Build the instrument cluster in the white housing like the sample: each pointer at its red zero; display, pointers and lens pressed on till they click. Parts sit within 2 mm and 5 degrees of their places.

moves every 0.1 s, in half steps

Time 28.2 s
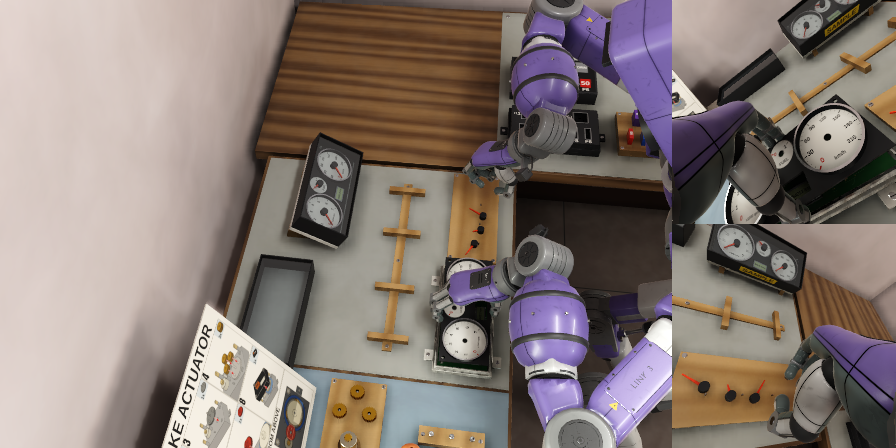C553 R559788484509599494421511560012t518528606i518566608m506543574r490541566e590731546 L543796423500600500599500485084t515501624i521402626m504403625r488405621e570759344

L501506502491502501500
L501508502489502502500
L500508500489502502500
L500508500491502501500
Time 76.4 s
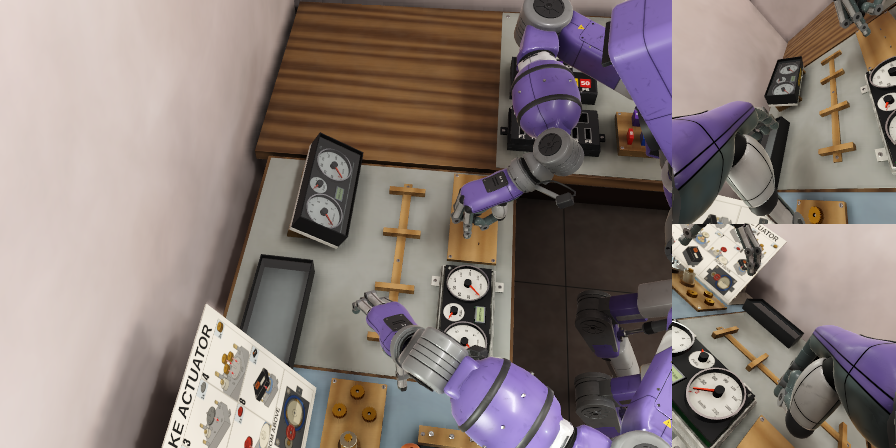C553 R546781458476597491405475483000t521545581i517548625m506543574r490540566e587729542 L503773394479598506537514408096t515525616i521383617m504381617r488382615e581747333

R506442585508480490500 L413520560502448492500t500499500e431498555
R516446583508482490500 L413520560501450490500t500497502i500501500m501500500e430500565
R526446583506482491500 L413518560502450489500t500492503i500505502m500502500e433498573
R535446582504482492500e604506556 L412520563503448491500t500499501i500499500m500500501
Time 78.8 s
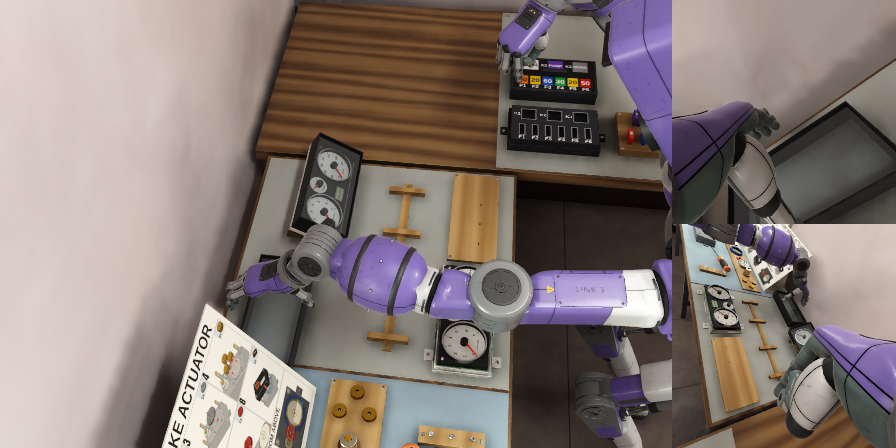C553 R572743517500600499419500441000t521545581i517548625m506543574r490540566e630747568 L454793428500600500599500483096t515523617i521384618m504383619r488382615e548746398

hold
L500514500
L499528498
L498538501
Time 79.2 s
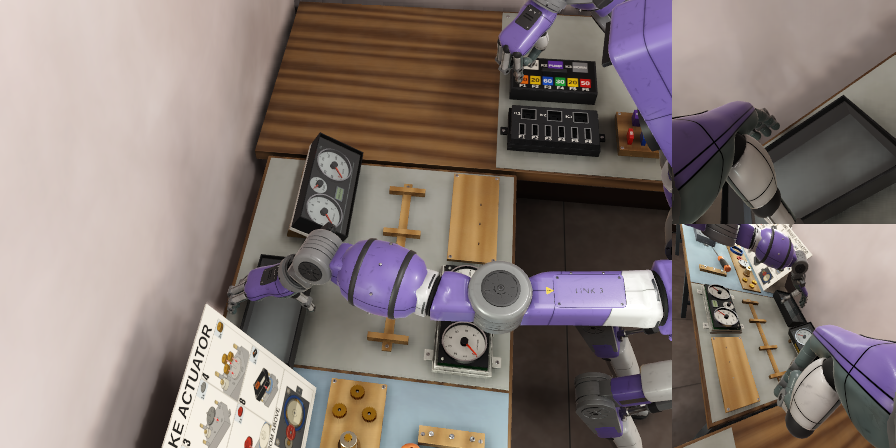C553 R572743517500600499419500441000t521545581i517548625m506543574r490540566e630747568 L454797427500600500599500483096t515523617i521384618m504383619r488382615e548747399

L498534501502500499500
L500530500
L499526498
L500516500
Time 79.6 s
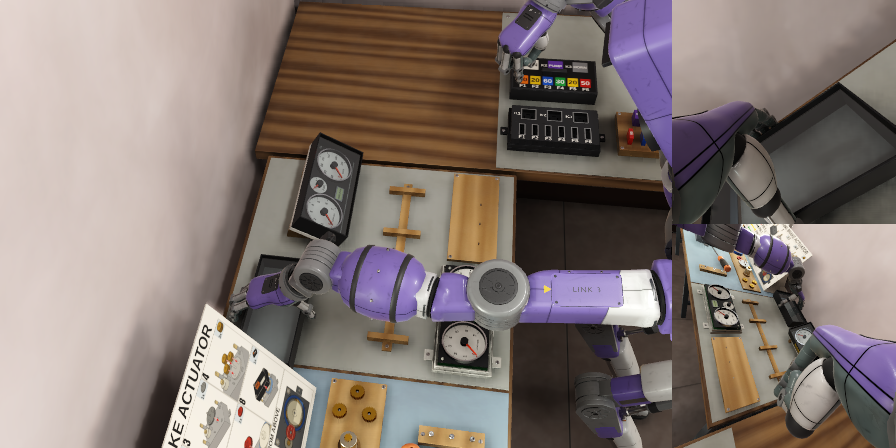C553 R572743517500600499419500441000t521545581i517548625m506543574r490540566e630747568 L454803428501600500599499484096t515523617i521384618m504383619r488382615e549750401

hold
hold
Lt500498501i500504502m500503502r500502502
Lt500495503i500506504m500505504r500505503
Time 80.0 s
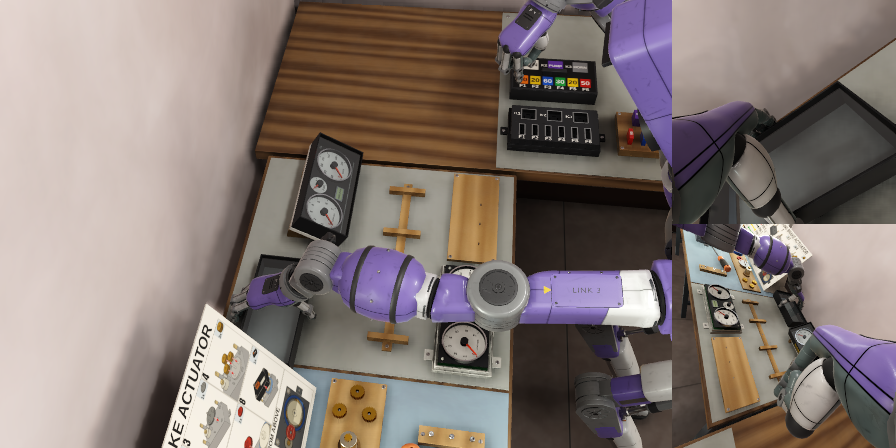C553 R572743517500600499419500441000t521545581i517548625m506543574r490540566e630747568 L454803428501600500599499483096t515522617i521386619m504385621r488383616e549751401

Lm500505503r500505503
Li500506503m500506503r500506503
Lt500503498i500501500m500507502r500505503
Lm500506502r500504503
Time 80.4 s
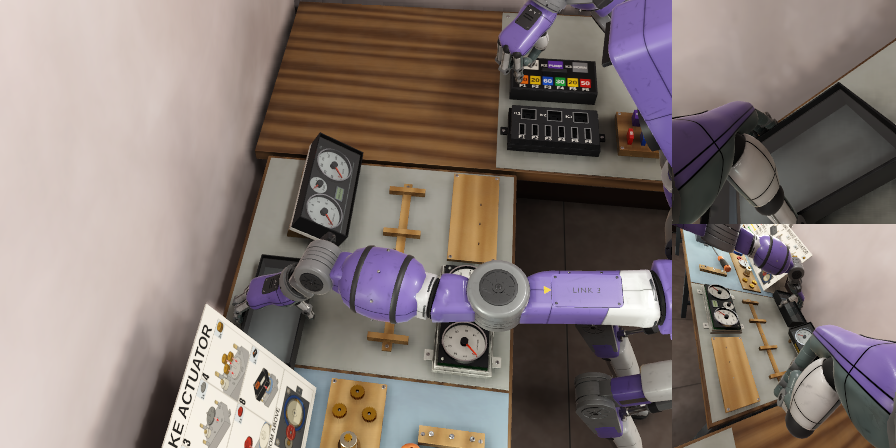C553 R572743517500600499419500441000t521545581i517548625m506543574r490540566e630747568 L454803428500600500599500483096t515521618i522389621m504393624r488390620e549751401

Lm500505501r500504502
Lm500504501r500505501
Lm500505500r500506500
Li500501500m500501500
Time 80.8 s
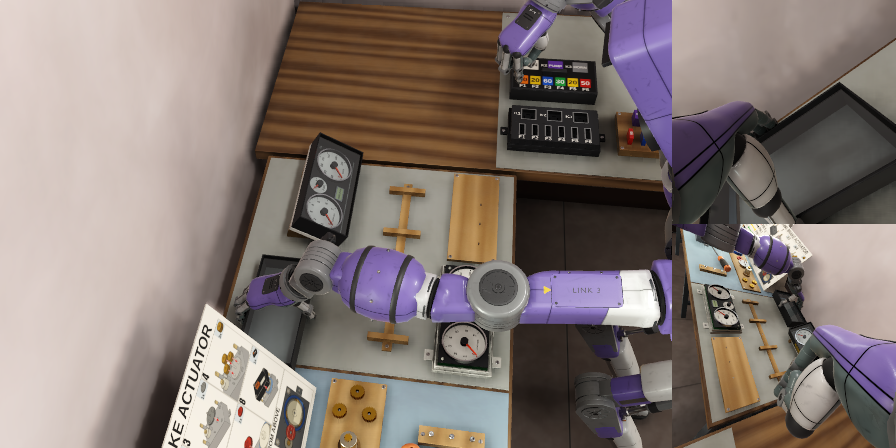C553 R572743517500600499419500441000t521545581i517548625m506543574r490540566e630747568 L454803428501600500599499484096t515523617i522388621m504398625r488397621e549751401

Lt500494502i499504501m500501500
Lt500487505i499507503m500503501
Lt500484505i499509503m500505500
Lm500506501r500503501
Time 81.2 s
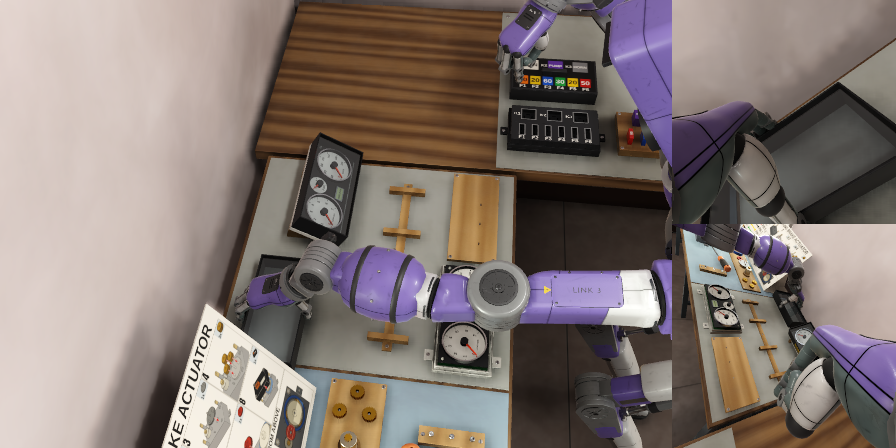C553 R572743517500600499419500441000t521545581i517548625m506543574r490540566e630747568 L454803428501600500599499483096t515514621i521392622m504397625r488396621e549750401

Li500510503m500509500r500507501
Lr500507502
hold
L498500501t498492502m500510501
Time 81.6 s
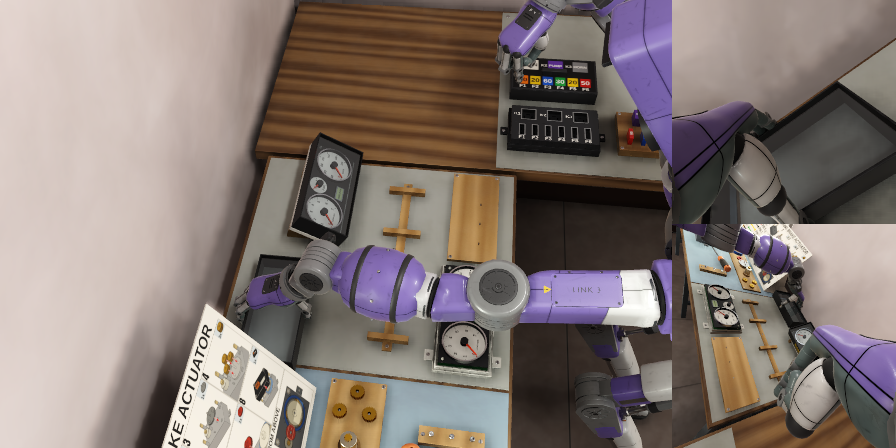C553 R572743517500600499419500441000t521545581i517548625m506543574r490540566e630747568 L454803428501600500599499483096t517513621i521392622m504397625r488397622e549750401

L498484501
L498466501t496492502r500505501
L499454498
L503452501
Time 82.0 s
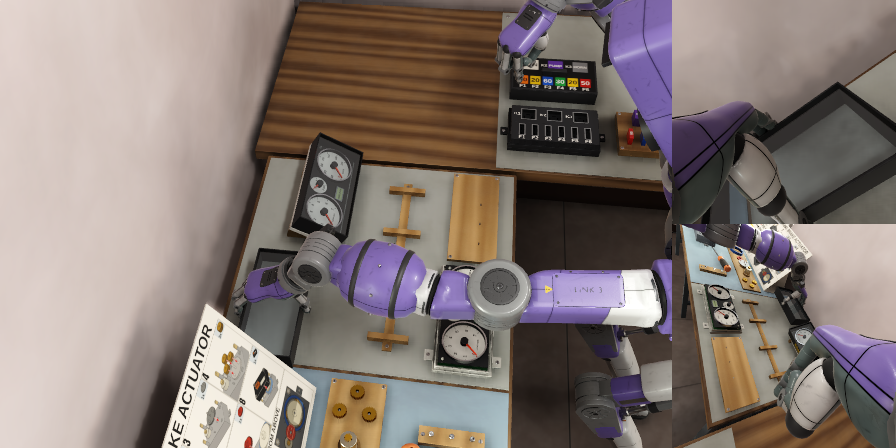C553 R572743517500600499419500441000t521545581i517548625m506543574r490540566e630747568 L454796428501600500599499483096t516515621i521392622m504397625r488398622e548748400

L519450500
L535448498t496492501e503484417
L556464494e508490404
L576484495e516498398
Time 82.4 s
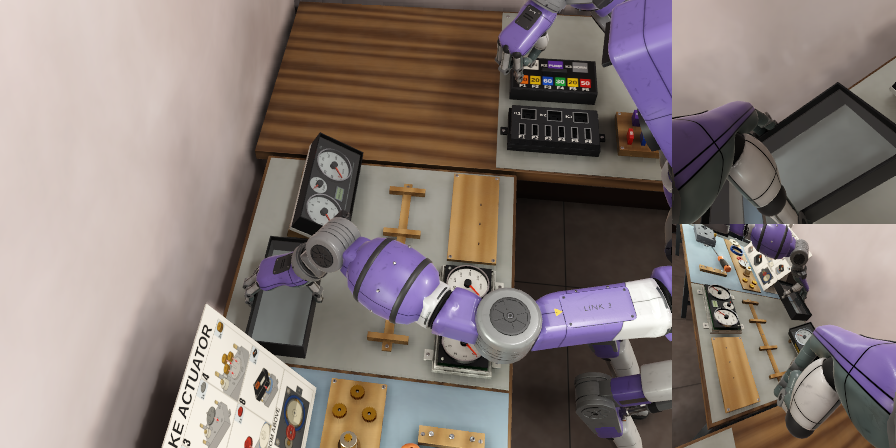C553 R572743517500600499419500441000t521545581i517548625m506543574r490540566e630747568 L463787427500600500599500484096t515514621i521393622m504397625r488397622e549745385

L592498494
L599500494
L607500494
L609500495e532500429
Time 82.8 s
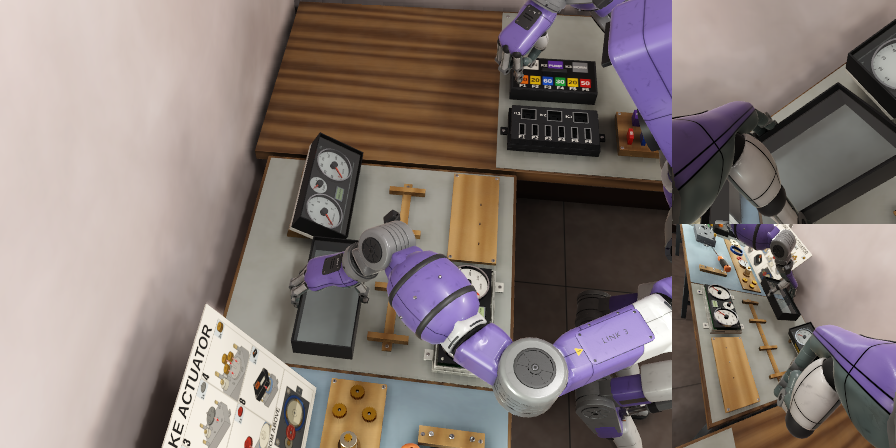C553 R572743517500600499419500441000t521545581i517548625m506543574r490540566e630747568 L484787426499600500599501484096t515514621i521393622m504397625r488397622e555746365

L611500494e534498435
L609500495499500498500e530498447
L612502495e528498455
L612500495t496494501i500510503r501505501e529498457
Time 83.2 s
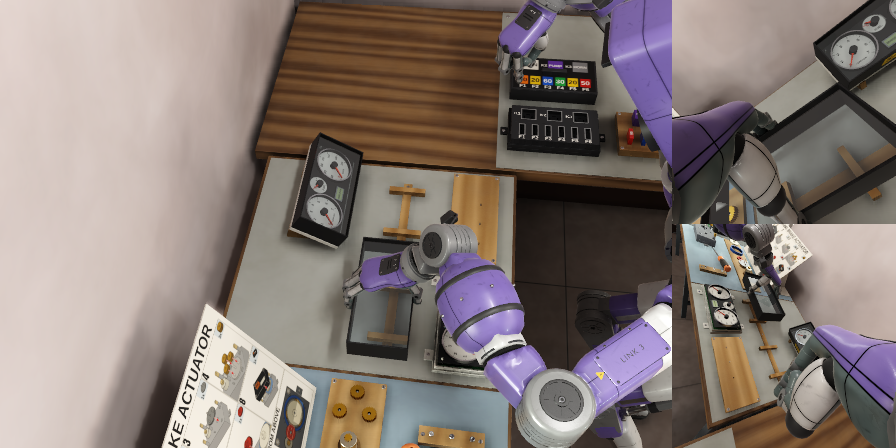C553 R572743517500600499419500441000t521545581i517548625m506543574r490540566e630747568 L508787425499600500599501484096t515514621i521393622m504397625r488397622e562746353

L611500494501498497500e526498463
L609502495e524498467
L609502495e521498474
L608502496e517498479
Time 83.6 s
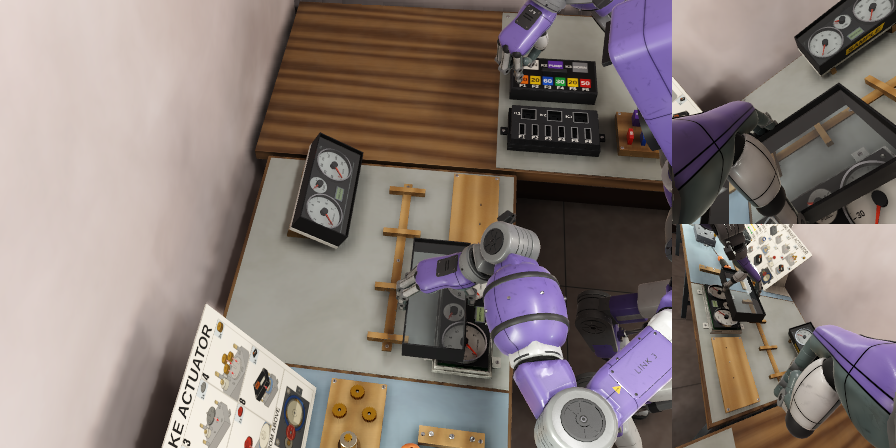C553 R572743517500600499419500441000t521545581i517548625m506543574r490540566e630747568 L531787424499600500599501485096t514514621i521393623m504397626r488397622e567746345

L593508496e511502488
L565524497e506510494
L532532498t498494501
L512524499
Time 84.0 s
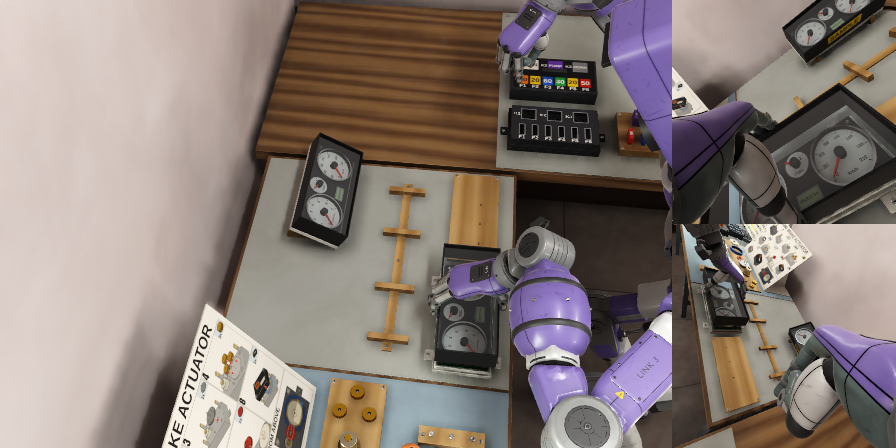C553 R572743517500600499419500441000t521545581i517548625m506543574r490540566e630747568 L543792423500600500599500485096t514514621i521393623m504398626r488398622e569748343

hold
hold
hold
L497512499502500499500
L496524501
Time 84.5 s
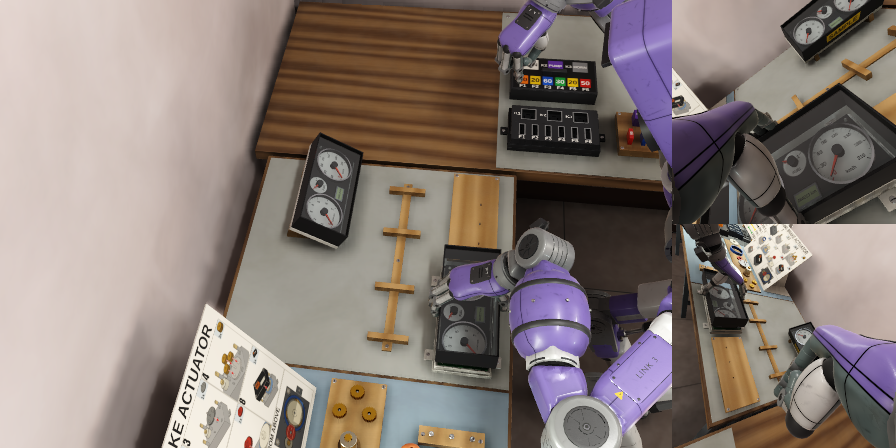C553 R572743517500600499419500441000t521545581i517548625m506543574r490540566e630747568 L543793424501600501599500485096t514514620i521394623m504398626r488398622e569748343

L497528499503502501500
L497526499503502501500t499494502m501509501r500505501
L499522498
L500516500
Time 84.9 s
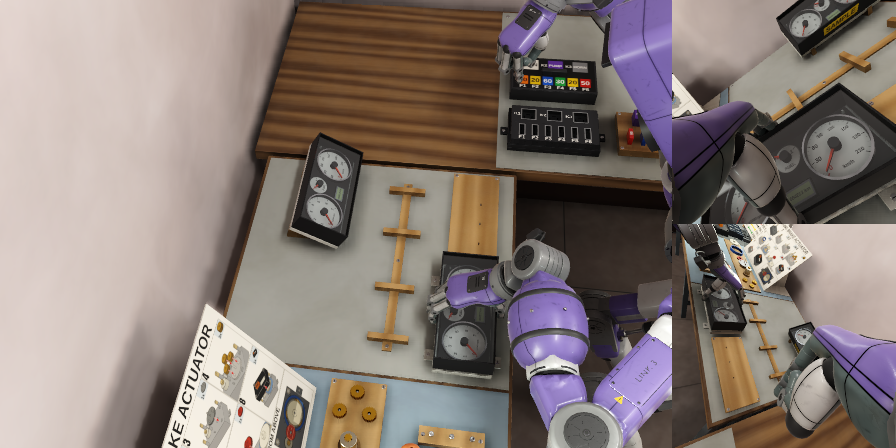C553 R572743517500600499419500441000t521545581i517548625m506543574r490540566e630747568 L542799423500600502599500484096t515516620i521394623m504398626r488398622e570751342

L500510500
hold
L500500500502500499500
hold
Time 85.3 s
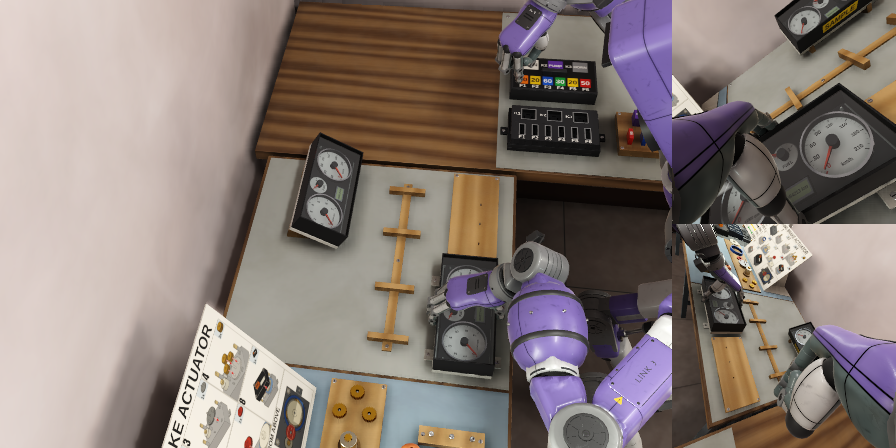C553 R572743517500600499419500441000t521545581i517548625m506543574r490540566e630747568 L542800423501600502599499484096t515516621i521394623m504398626r488398622e571752342

hold
L500510500t498490502i499510503m500510500
L500518500t498488502i499512503m500511500
L500524500500500500500t498487502r500506501
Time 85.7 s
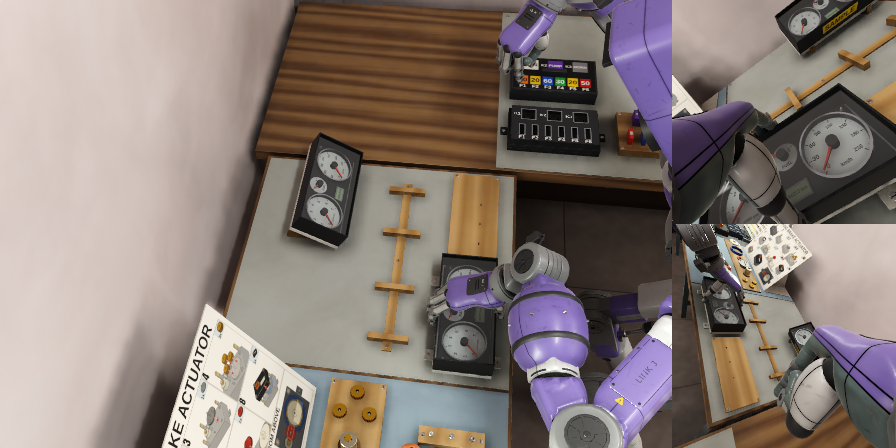C553 R572743517500600499419500441000t521545581i517548625m506543574r490540566e630747568 L542800424500600503599500484096t515515621i521393623m504398626r488398622e571752342

L500530500t500482503i500511503m500508500r500503500
L499532498
L499530498
hold
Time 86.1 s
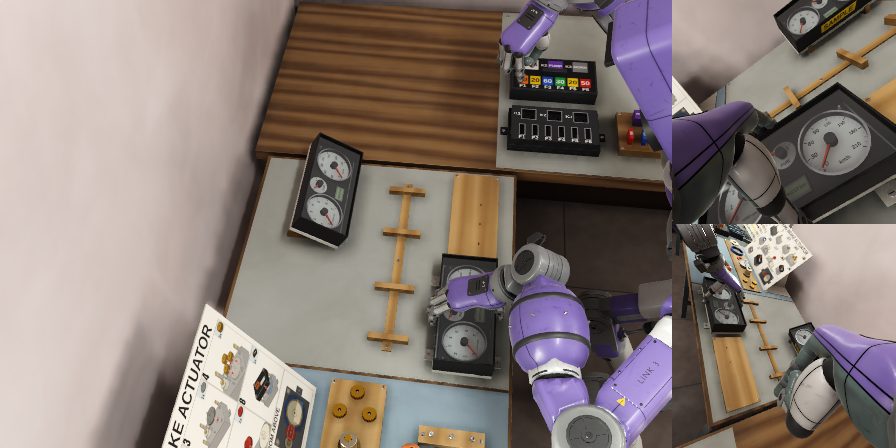C553 R573743517500600499419500441000t521545581i517548625m506543574r490540566e630747568 L543800424501600503599499483096t515513622i521391622m504396625r487396621e571753342

hold
L496520501
L496510501
L496502501
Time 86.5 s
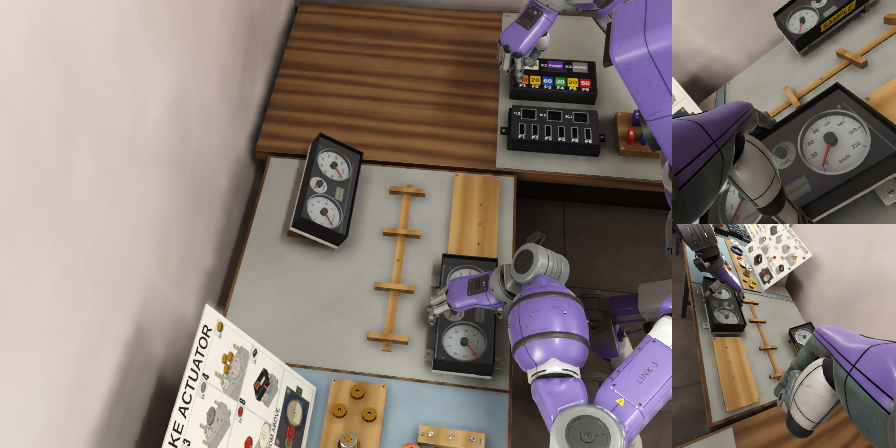C553 R572743517500600500419500441000t521545581i517548625m506543574r490540566e630747568 L543800423502600503599499483096t516512622i521390621m504395625r487395621e571753342

L496494501
hold
L494494502
Le497488502
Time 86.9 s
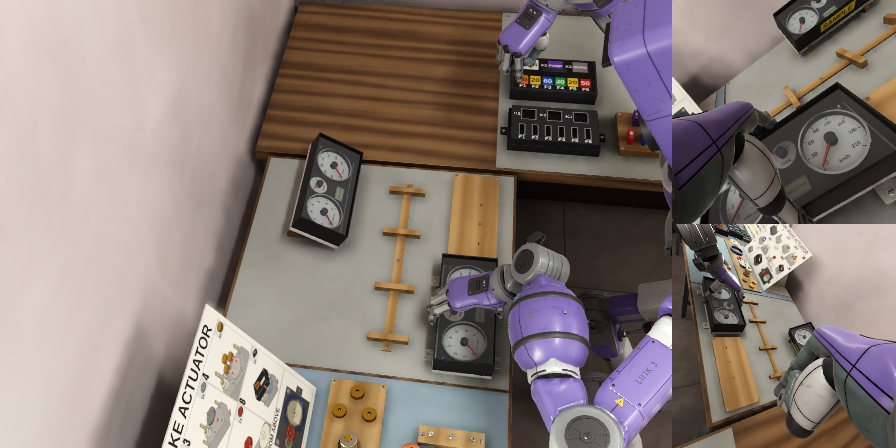C553 R572743517500600500419500441000t521545581i517548625m506543574r490540566e630747568 L543800423502600503599499483096t516511622i521390621m504395625r487395621e571752342

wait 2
Lt499489502i500511504m500509501r500505501
Lt500496501i500504502m500503501r500502500
Lt500500499i500500499m500499500r500499500
Lt500501499i500500499m500499500r500499500
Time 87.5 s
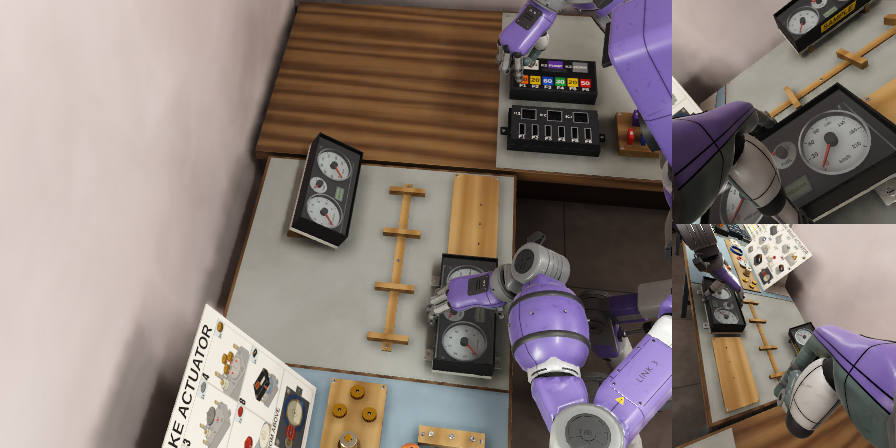C553 R572743517500600499419500441000t521545581i517548625m506543574r490540566e630747568 L543800423501600503599499483096t516513621i521389621m504394625r487394620e571751342

Lt500501499i500499499m500498499r500498500
Lt500502499i500497499m500497499r500497500
Lt500505498i500495498m500494497r500494498
Lt500506497i500497498m500492495r500491495
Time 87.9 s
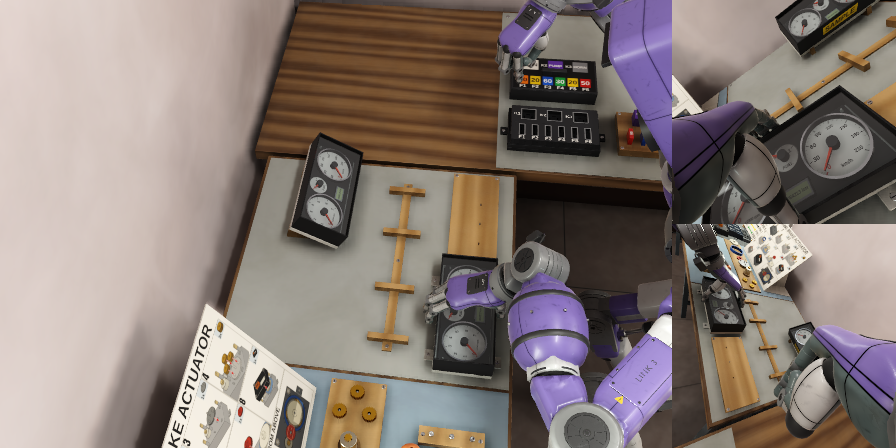C553 R572743517500600499419500441000t521545581i517548625m506543574r490540566e630747568 L542799424500600503599500484096t516518619i521385619m504389623r487389619e571751342

Lt499506497i500500499m500494496r500493496
Lt499502499i500501500
hold
Lt501500500
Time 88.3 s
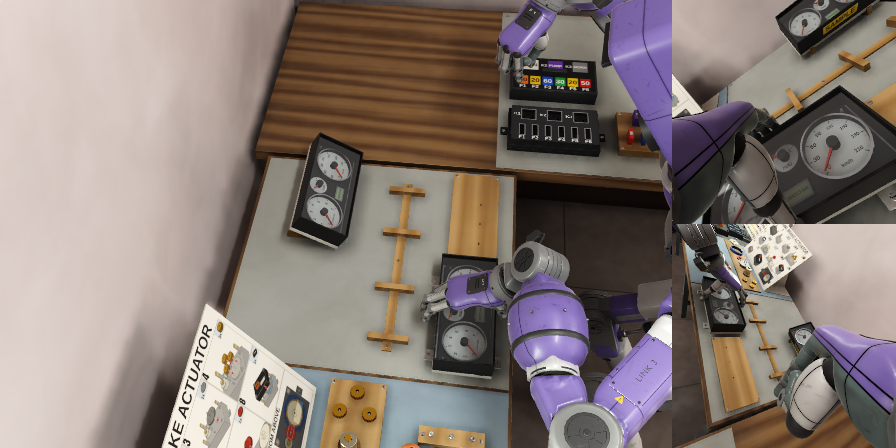C553 R572743517500600499419500441000t521545581i517548625m506543574r490540566e630747568 L542799424500600503599500484096t515521618i521385618m504384620r487384616e571751342

Lt501500500
hold
Lt499500500
L500496500
L500478500
L499454498
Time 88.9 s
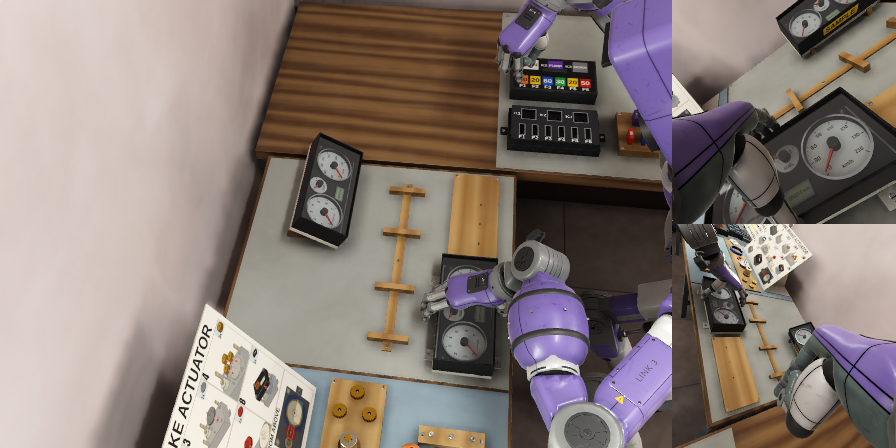C553 R572743517500600499419500441000t521545581i517548625m506543574r490540566e630747568 L542797424500600503599500484096t515521618i521385618m504384620r487384616e571750342

L499436496
L499428488r500501500
L493428464
L487428437
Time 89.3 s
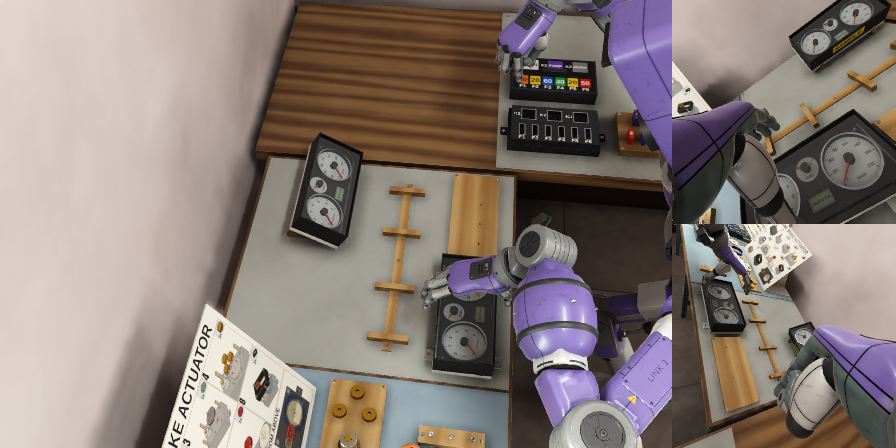C553 R572743517500600499419500441000t521545581i517548625m506543574r490540566e630747568 L541783420500600503599500484096t515521618i521385618m504384620r487384616e573744339

L484434417
L483442416
L485454431
L489468450
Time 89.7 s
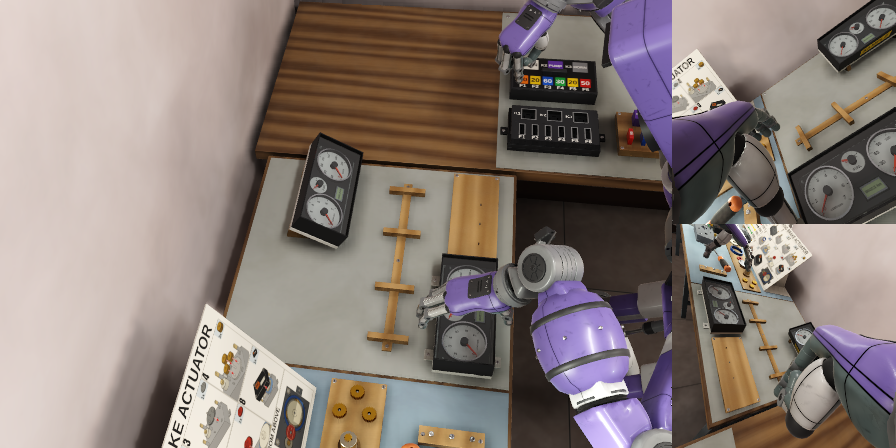C553 R572743517500600499419500441000t521545581i517548625m506543574r490540566e630747568 L538770403500600503599500484096t515521618i521385618m504384620r487385616e587740329

L494484473
hold
L499500498
hold
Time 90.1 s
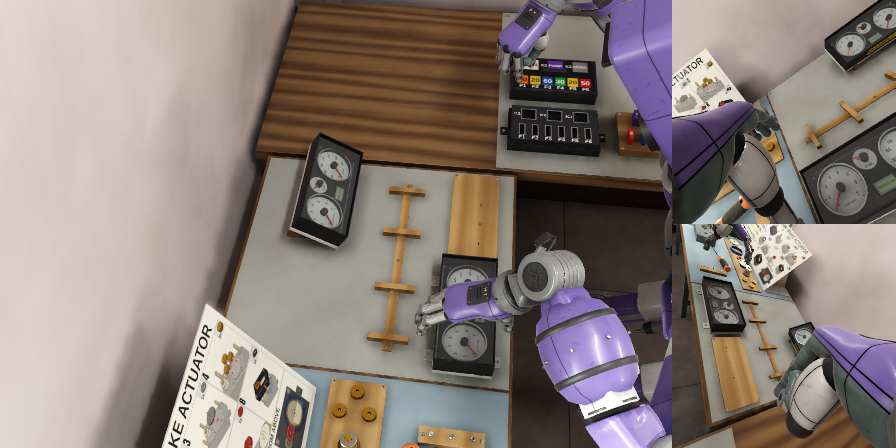C553 R572743517500600499419500441000t521545581i517548625m506543574r490540566e630747568 L537768400500600503599500484096t515521618i521385618m504384620r487385616e590740327

L500500500
hold
hold
hold
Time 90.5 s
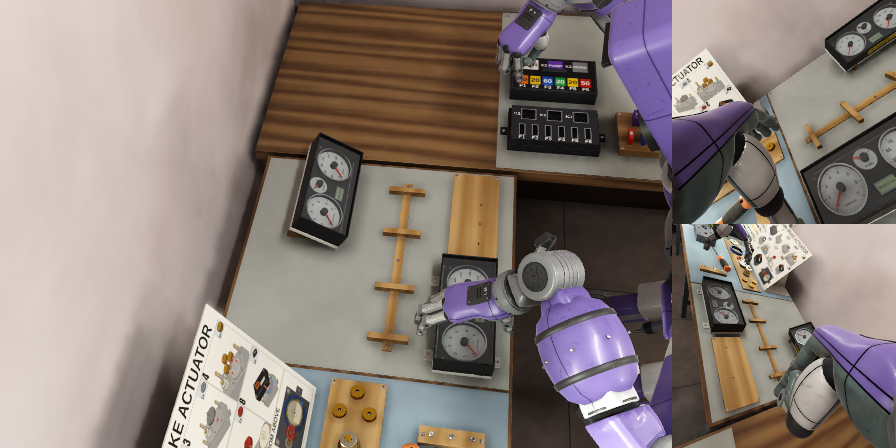C553 R572743517500600499419500441000t521545581i517548625m506543574r490540566e630747568 L537768400500600503599500484096t515521618i521385618m504384620r487385616e590740327

hold
hold
hold
hold
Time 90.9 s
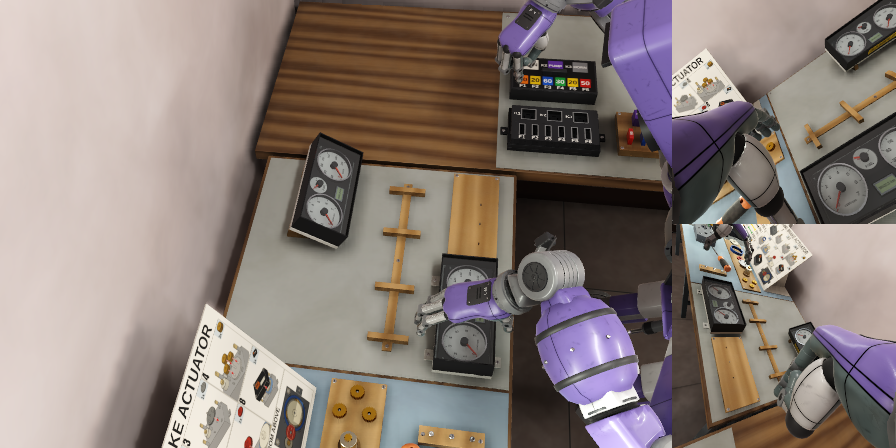C553 R572743517500600499419500441000t521545581i517548625m506543574r490540566e630747568 L537768400500600503599500484096t515521618i521385618m504384620r487385616e590740327

done
